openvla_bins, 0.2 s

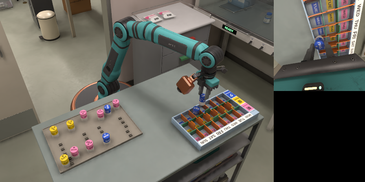R 334 19 1273, 1 76 65, 53 55 -65, 33. Base. Camera 1869, -2 -76 -65

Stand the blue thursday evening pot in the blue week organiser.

133 128 131 128 128 128 65 128 128 128
